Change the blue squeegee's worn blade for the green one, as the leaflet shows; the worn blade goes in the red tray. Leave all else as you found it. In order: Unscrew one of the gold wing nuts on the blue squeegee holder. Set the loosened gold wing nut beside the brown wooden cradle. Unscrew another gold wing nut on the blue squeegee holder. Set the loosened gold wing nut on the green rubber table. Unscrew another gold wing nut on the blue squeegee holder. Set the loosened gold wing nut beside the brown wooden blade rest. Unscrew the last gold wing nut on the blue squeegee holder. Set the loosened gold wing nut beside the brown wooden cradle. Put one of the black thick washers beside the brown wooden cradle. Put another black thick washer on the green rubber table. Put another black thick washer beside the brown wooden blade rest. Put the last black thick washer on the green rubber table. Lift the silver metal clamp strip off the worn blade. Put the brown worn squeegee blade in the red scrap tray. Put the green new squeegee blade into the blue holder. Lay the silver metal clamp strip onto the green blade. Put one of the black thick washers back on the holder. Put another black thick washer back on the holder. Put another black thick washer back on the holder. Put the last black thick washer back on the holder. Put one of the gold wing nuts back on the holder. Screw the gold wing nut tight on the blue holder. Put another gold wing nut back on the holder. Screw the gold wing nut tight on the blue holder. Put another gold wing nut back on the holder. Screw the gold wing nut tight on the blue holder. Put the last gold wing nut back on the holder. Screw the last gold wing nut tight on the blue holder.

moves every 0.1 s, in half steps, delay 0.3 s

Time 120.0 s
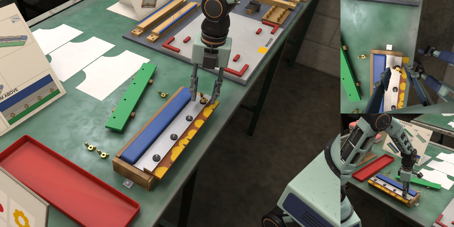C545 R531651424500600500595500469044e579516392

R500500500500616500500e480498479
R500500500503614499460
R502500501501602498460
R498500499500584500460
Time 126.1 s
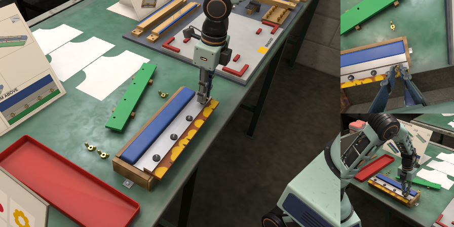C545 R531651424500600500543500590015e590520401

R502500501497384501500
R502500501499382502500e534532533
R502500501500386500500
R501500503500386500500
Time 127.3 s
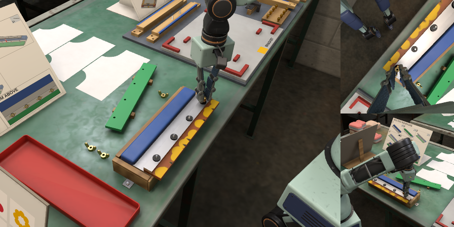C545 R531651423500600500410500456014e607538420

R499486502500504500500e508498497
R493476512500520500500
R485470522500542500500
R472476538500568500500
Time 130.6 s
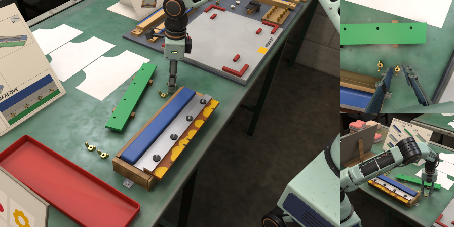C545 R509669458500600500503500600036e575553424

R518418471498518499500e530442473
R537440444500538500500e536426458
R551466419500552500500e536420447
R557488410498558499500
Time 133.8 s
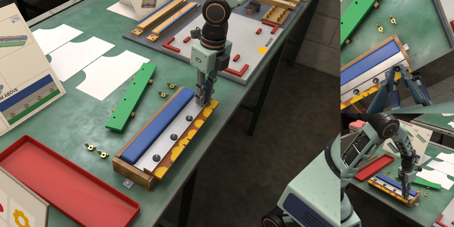C545 R531654423500600500573500568018e586520400

R500496500
R500490500
R500486500
R500484504
R503476520500498500500
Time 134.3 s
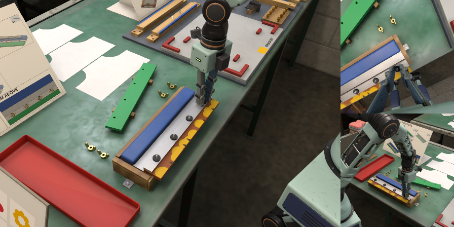C545 R531653423500600500573500568018e586520400

R506470545500494500500
R514478580500490500500
R518494608499488502500
R519510621499488502500
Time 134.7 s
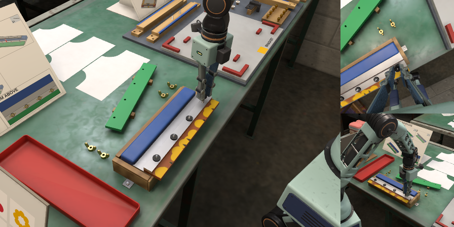C545 R531649427501600500572499569018e588518399

R518528612500488500500e514558563
R512564578503492499500e501562558
R507596542504496500500
R500594515
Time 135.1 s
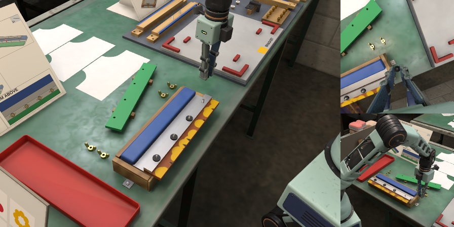C545 R535648450500600499566501575018e592525408

R499570504
R501540498
R499518497
R498506499
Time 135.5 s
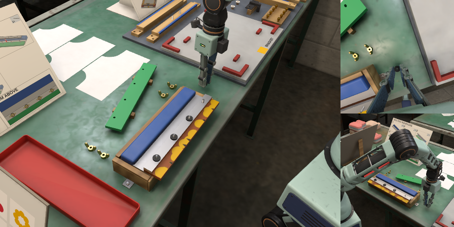C545 R536664458500600499564500577018e591538419

hold
hold
R500500500
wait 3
R500500500500500500516
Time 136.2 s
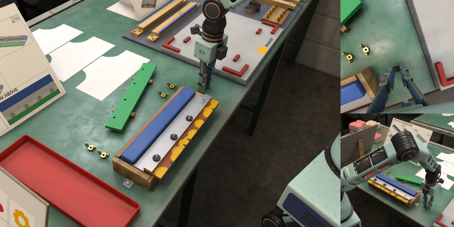C545 R536670458500600500564500577018e589541420

hold
hold
hold
hold
hold
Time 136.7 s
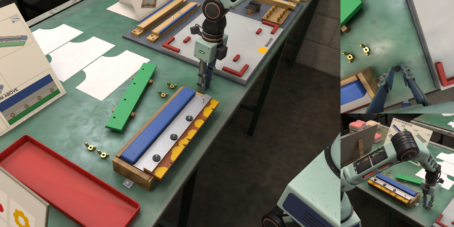C545 R536670458500600500564500577031e589541420

R500500500
R500492500
R500480500
R498462499
R497442497
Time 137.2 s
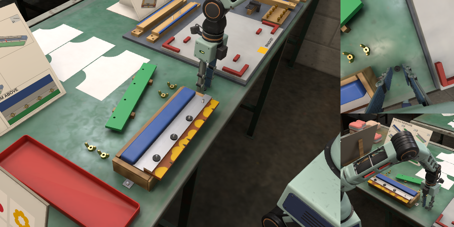C545 R536670458500600500564500577034e589541420

R497418490498498499500
R491412473498492499500
R481434439500486500500
R471464409500482500500e499458459
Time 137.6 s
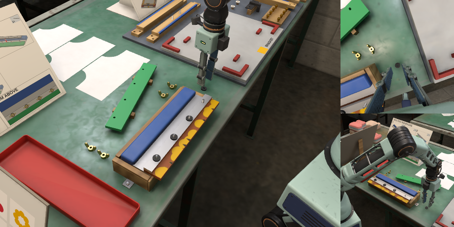C545 R536659458500600500564500577034e591536417

R465486396498478499500
R465496392498476499500
R465500392498476499500
R466500394498478499500
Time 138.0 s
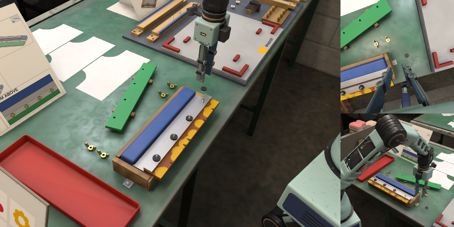C545 R531647443500600501554499584034e592525408

R467502397498478499500
R473502410498480499500
R478504431497484501500e485496488
R485506456499490502500e493500497
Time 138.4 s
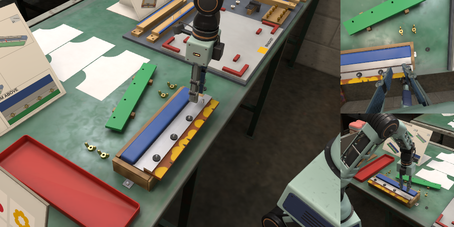C545 R524647419500600501539499592034e587519399

Re497502501
R498502495
R500500500
hold
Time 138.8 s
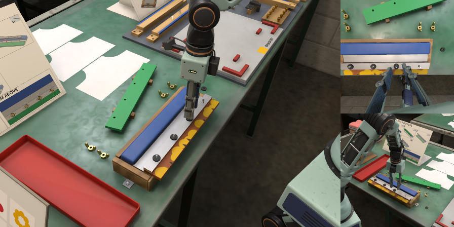C545 R520648406500600501529499596034e583517396

R500502500
R500510500
R501518498
R499526497
R500526500
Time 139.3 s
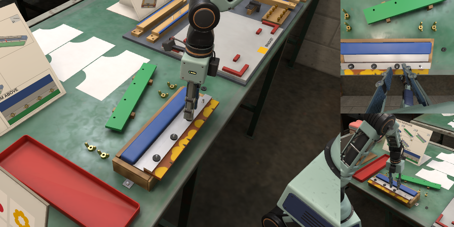C545 R520648406500600500529500596034e583518396

R500518500
R500510500
hold
hold
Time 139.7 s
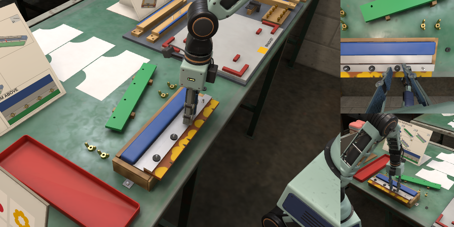C545 R520653406500600500529500596034e580520398

R500502500498500499490
R500502500498500499490
R500504500500500500467
R501502498500500500500
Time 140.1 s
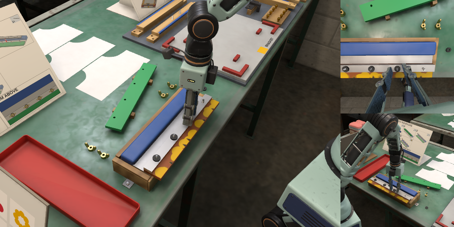C545 R520654405500600500529500596034e580520398

hold
hold
hold
hold
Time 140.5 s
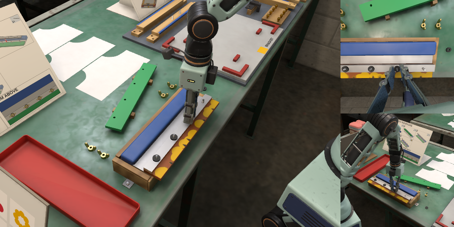C545 R520654405500600500529500596019e580520398

hold
hold
R500496500
R500488500
R500484500
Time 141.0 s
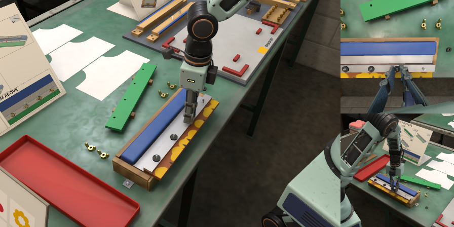C545 R520654405500600500529500596018e580520398

R500484504
R501478520
R504472540500502500500
R509480575500506500500
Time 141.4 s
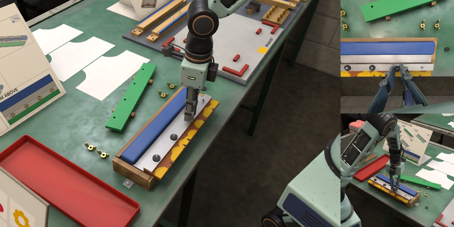C545 R520652405500600500529500596018e581519397

R513492604500508500500
R514500617500508500500
R513500619500508500500e520536549
R515500622502508501500e517542550
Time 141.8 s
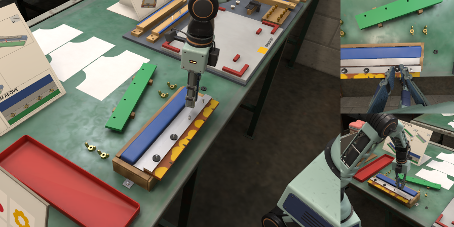C545 R521647418500600500532500595018e585519398

R516504622502508501500
R515516615502508501500
R512532606502506501500
R509568570503504499500
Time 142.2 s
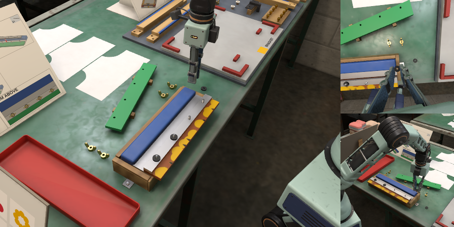C545 R524647444500600499538501593018e589527409

R502594533
R498588510
R498566499e493534519
R499538497e498520510
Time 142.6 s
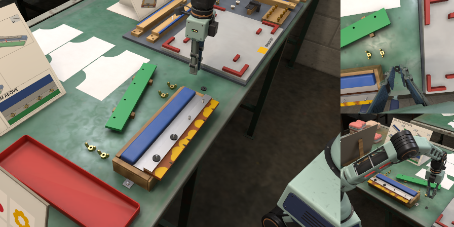C545 R527657463501600498541501591018e588540420

R499518497
hold
hold
R501502498499500502516
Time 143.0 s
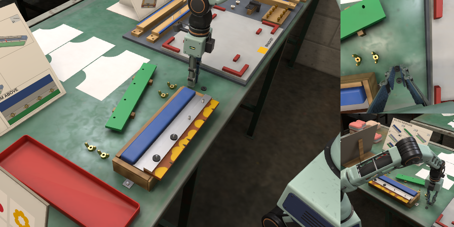C545 R527670464501600500541500591018e585548424

hold
hold
hold
R500504500
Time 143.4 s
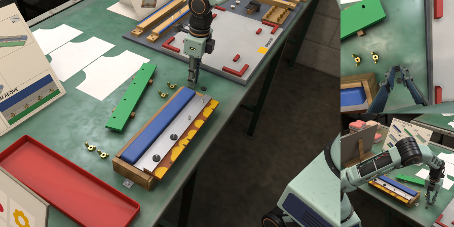C545 R527670464500600500541500591022e585548424

hold
R498500499
R498492499
R500474500
R500450500
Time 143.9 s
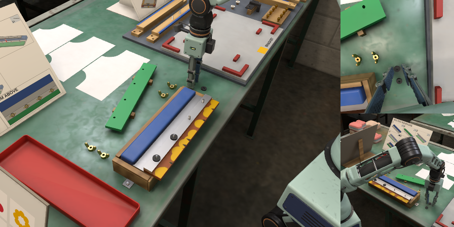C545 R527670464500600500541500591033e586548424

R498426493
R494404478
R487412450501502498500
R479446412499506497500
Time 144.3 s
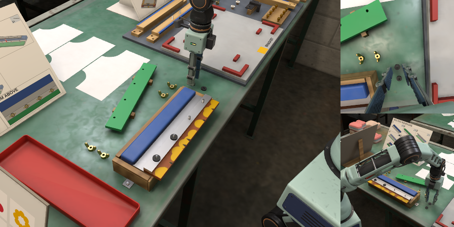C545 R527664464500600500541500591034e587545422

R472480386498506499500e491452458
R469496376498506499500e486458458
R472500379498506499500e478464457
R470500379498506499500e473466455
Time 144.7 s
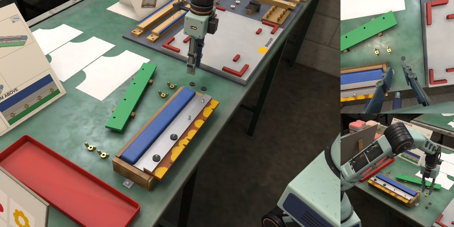C545 R524647453500600500543500590034e588532413

R469500376498506499500e471470454
R470500379498506499500e470476456
R472500379498506499500e469478458
R471500381500506500500e467482459
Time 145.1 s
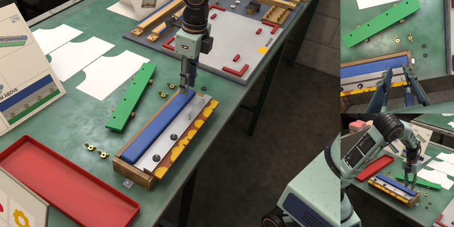C545 R518647426500600500547500588034e583523403

R476502398500504500500e469488464
R482506424498504499500
R489506453
R495504481
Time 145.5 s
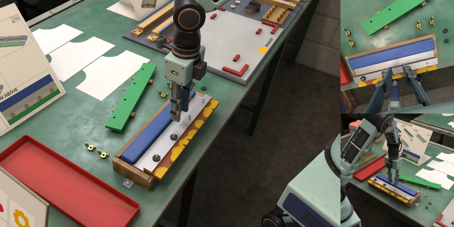C545 R511647399500600501552499586034e576517392

hold
hold
R500500500
R500504500
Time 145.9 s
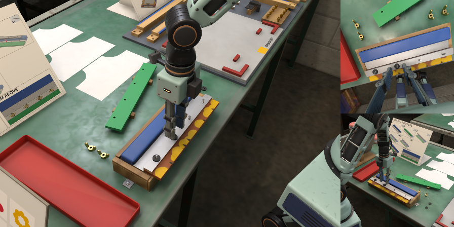C545 R509648388501600501553499585034e571517388

R500510500
R500520500499500502500
R500526500
R500524500
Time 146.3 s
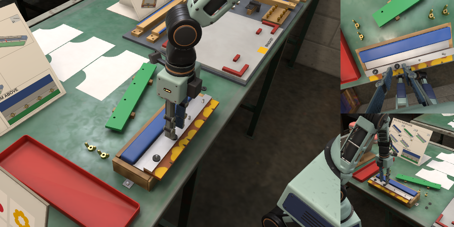C545 R509648388501600500553500585034e571517389

R500518500
R500508500
hold
hold
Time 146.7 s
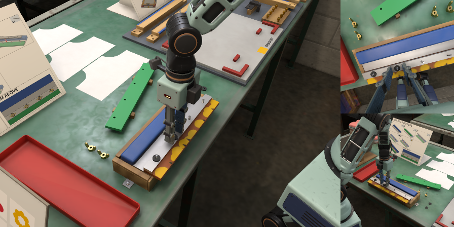C545 R509653388500600499553501585034e569519390

R500504500500500500466
hold
hold
hold
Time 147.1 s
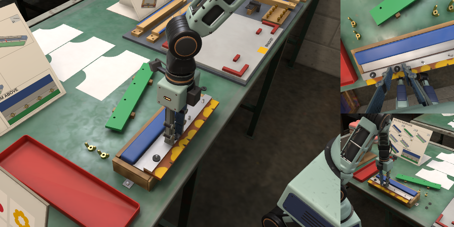C545 R509653388500600500553500585034e569519390

hold
hold
hold
hold
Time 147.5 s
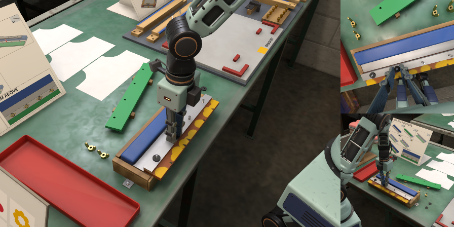C545 R509654388500600500553500585019e568519390

R499496497
R499488497
R500484500
R499482504
R495478519
R488474541
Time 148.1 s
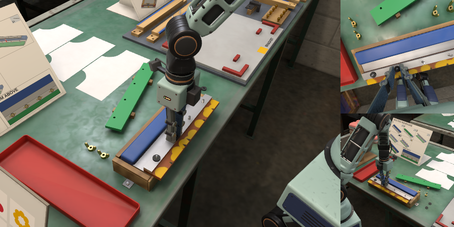C545 R508653387500600500553500585019e569519390

R478480573
R469492602
R463500617e494546558
R463504617500500500500
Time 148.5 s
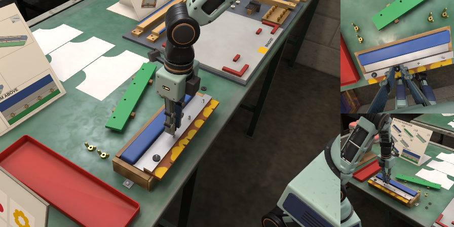C545 R507648392500600500553500585019e572518390

R464512615
R467530605
R478568573
R488598536
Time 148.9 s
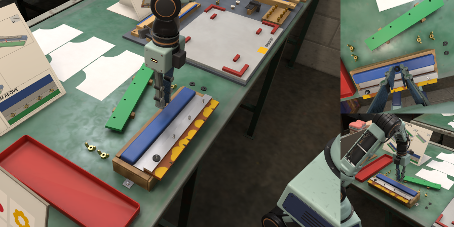C545 R500647416501600499553501585019e570527402

R496590511e478548524
R498566499
R499538497
R501518498
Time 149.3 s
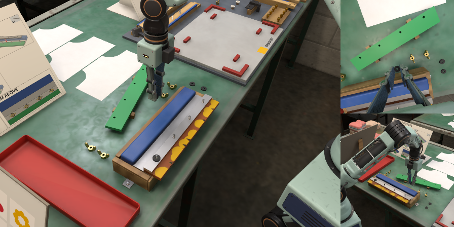C545 R495660432501600498553501585019e564541411

R501506498
hold
hold
R501502498500500500515
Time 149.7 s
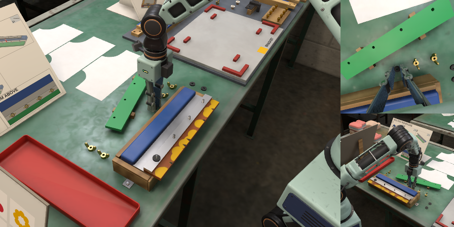C545 R494670432500600500553500585019e561547413

hold
hold
hold
hold
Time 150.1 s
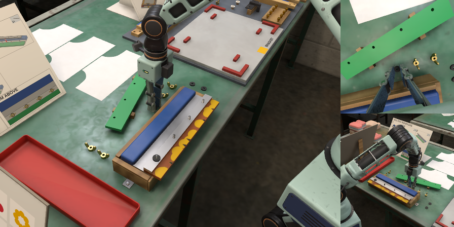C545 R494670432500600500553500585021e561546413

hold
R500500500
R500492500
R500474500
R500452500
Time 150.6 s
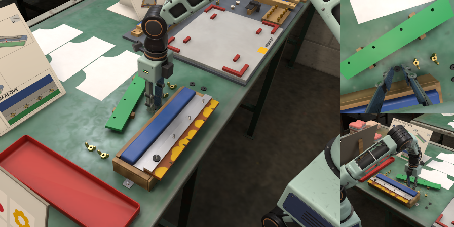C545 R494670432500600500553500585033e562546413

R500428494500498500500
R501406481500494500500
R502414451498482499500
R504446413498468499500e519454469
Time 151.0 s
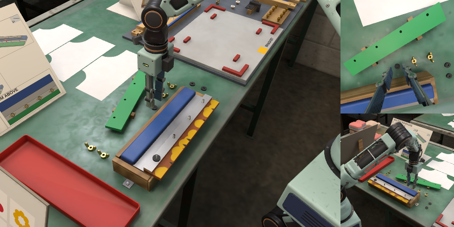C545 R495662432500600500553500585034e563543412

R503478387501460498500e510462469
R505492377501456498500
R504498375498454499500
R506500376498454499500
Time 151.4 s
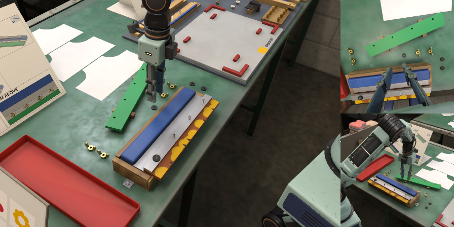C545 R495647418500600500537500593034e568531405

R506500380498456499500
R505500377498458499500
R503502398498464499500
R505506422498472499500e485502488
